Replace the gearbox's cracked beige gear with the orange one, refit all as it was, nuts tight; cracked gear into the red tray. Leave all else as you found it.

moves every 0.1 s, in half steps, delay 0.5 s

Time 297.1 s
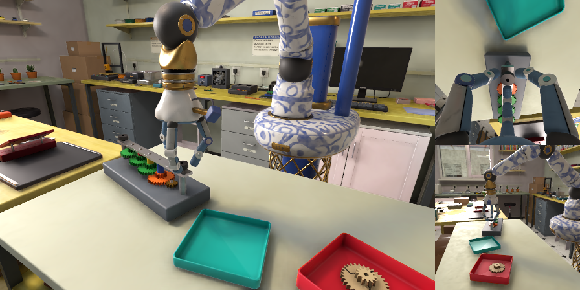C521 R483555367500600500408500460032t500476647i521512647m479512646e538458417

R500498500500392500500
R500500500498390499500
R500500500498390499500
R500500500500390500500
R502498501500390500500
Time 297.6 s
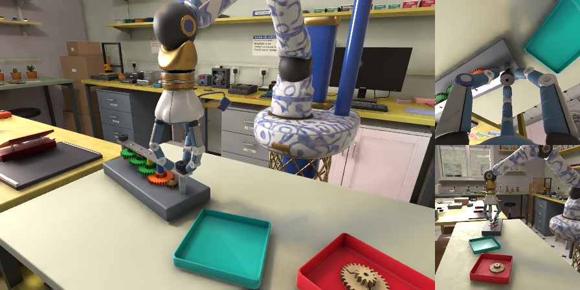C521 R483555367500600500486500401032t500476647i521512647m479512646e532457422

R502500501500398500500
R500500500500436500500
R500500500500478500500e501500498
hold
hold
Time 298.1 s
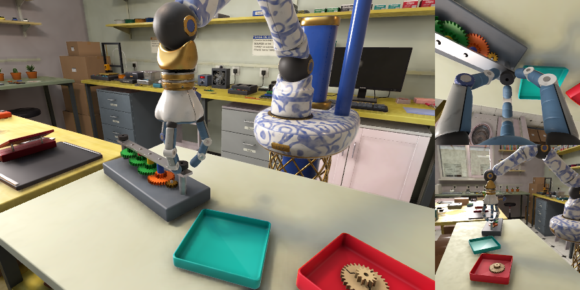C521 R483554367500600500578500437032t500476647i521512647m479512646e526457427

Rt500503500i498499500m502499500
R498500499500502500500t500505500i496498500m504498500
Ri496498500
R500500500500504500500t500505500i496498500m504498500
Rt500499500i495498500m504498500
